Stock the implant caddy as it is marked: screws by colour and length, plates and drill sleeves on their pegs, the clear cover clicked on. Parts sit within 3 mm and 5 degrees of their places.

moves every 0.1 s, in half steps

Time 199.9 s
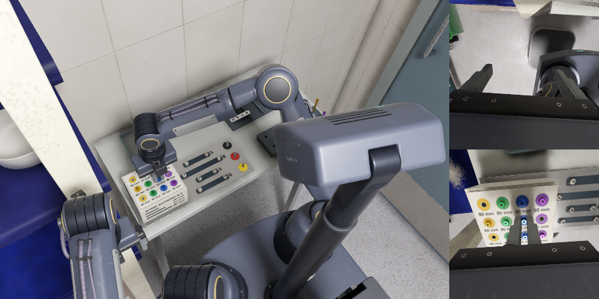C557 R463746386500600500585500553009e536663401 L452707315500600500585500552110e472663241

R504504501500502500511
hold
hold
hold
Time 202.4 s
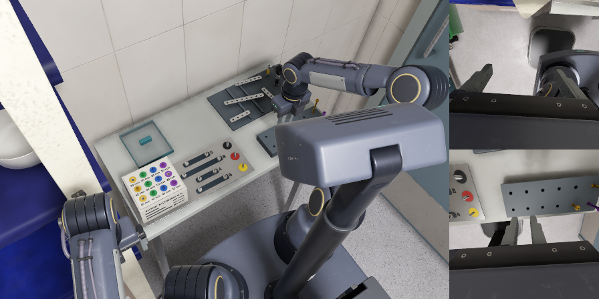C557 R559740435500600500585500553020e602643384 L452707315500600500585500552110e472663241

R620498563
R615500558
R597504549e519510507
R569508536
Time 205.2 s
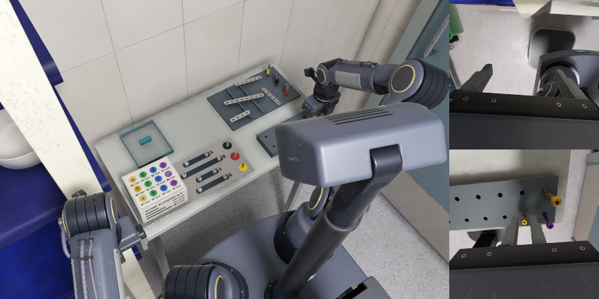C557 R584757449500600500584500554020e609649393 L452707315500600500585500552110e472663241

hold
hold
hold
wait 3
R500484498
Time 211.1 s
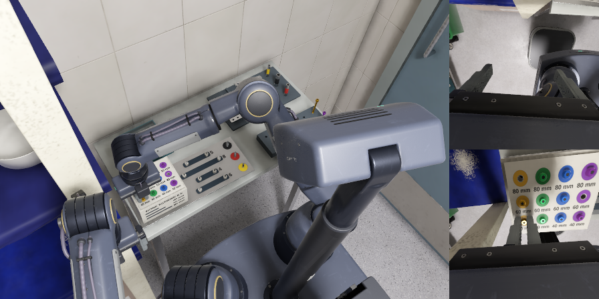C557 R453746370500600500585500552013e525666394 L452707315500600500585500552110e472663241

hold
R504496501
R504484501
R509472504
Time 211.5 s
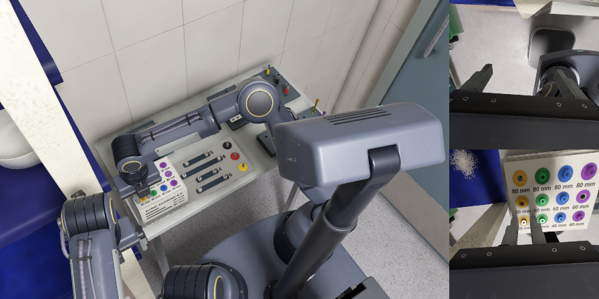C557 R454746370500600500585500552020e525666394 L452707315500600500585500552110e472663241

R531470518
R559476538
R584484558e580468543
R604492572500498500500e599468548
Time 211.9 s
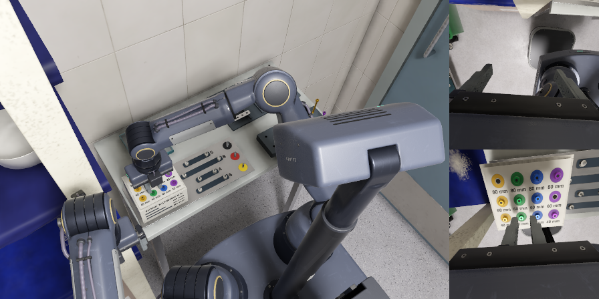C557 R464741377500600500585500552020e536660399 L452707315500600500585500552110e472663241

R614496578e609468542
R615498576e610470530
R611498576e609474519
R614498578e611476510
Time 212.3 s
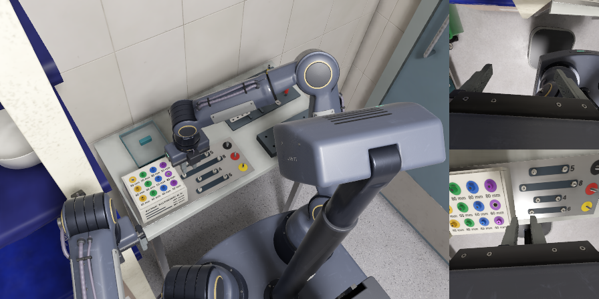C557 R487741393500600500585500553020e559654406 L452707315500600500585500552110e472663241

R616498581
R616498579
R611498576
R611498576
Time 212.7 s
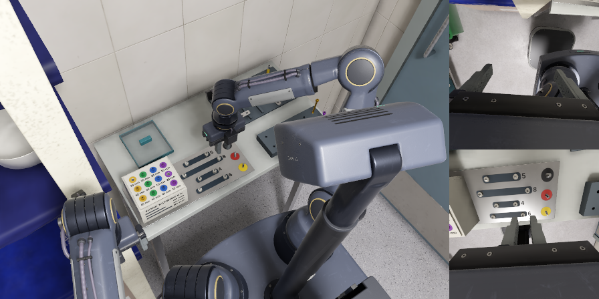C557 R511740410500600500585500553020e582649403 L452707315500600500585500552110e472663241

R612498578
R612498578e570490466
R612498578
R612498578500498498500
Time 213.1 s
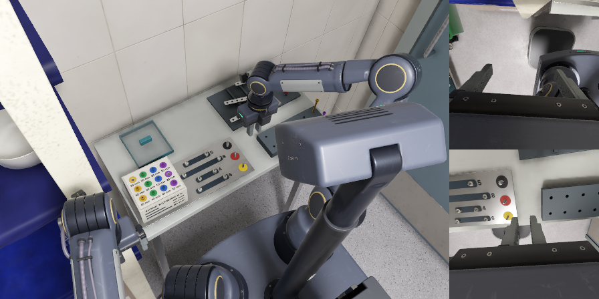C557 R535740427500600500585501553020e597646395 L452707315500600500585500552110e472662241

R610498577
R612498578
R610498577
R612498578
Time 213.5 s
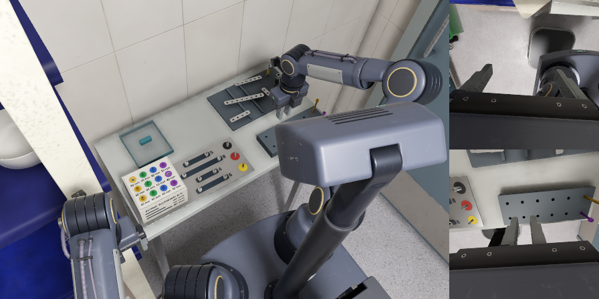C557 R558740443500600499585500553020e604646390 L452707315500600500585500552110e472663241

R613498576
R611500576e525518515
R595502565e524522520
R579506555
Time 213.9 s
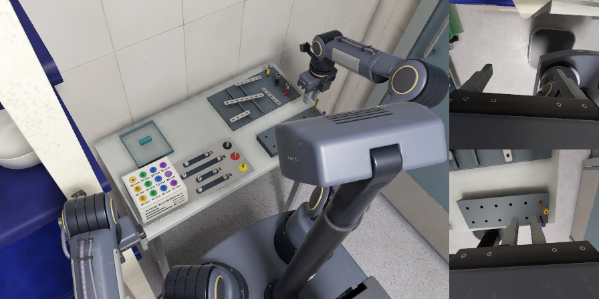C557 R578740457500600499585500553020e608649393 L452707315500600500585500552110e472663241

R549512533
R523516516
R509510504
hold
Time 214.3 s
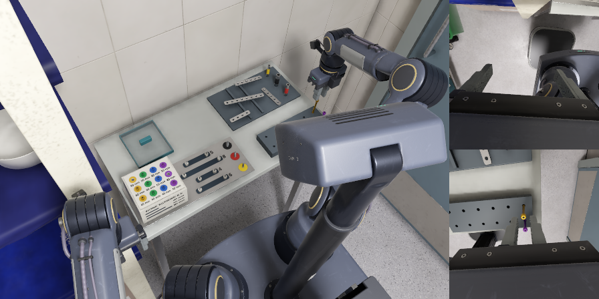C557 R587743463500600500584500554020e610652396 L452707315500600500585500552110e472663241

hold
hold
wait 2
R498500500
R496500499
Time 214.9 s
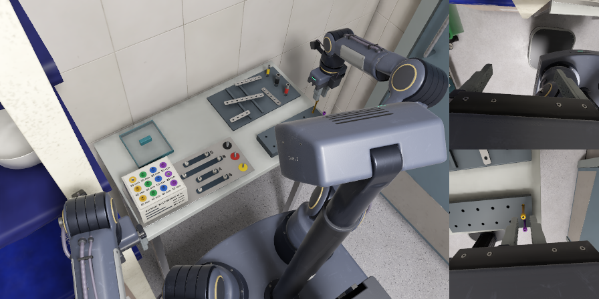C557 R587743463500600500584500554020e610652396 L452707315500600500585500552110e472663241

hold
hold
hold
R500506498
R500514498
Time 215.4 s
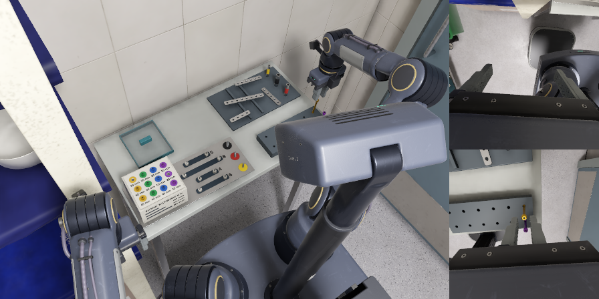C557 R587743463500600500584500554020e610652396 L452707315500600500585500552110e472663241

R500516498
R500514498
R500512498
R500508498
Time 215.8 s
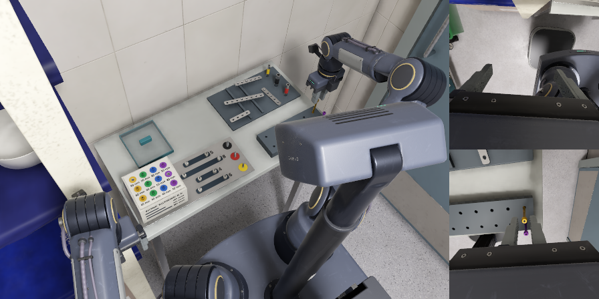C557 R587746463500600500584500554020e610653397 L452707315500600500585500552110e472663241

hold
R500500498
R500500500500500500480
hold
hold
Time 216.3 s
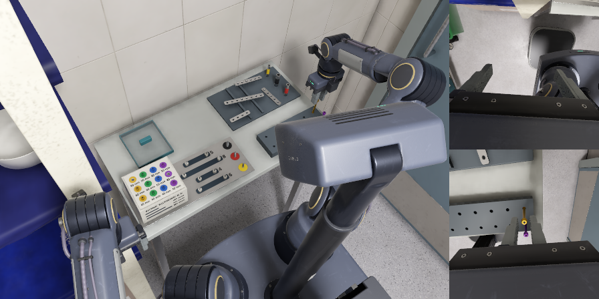C557 R587747463500600500584500553020e610653398 L452707315500600500585500552110e472663241

R500498498
hold
hold
hold
hold
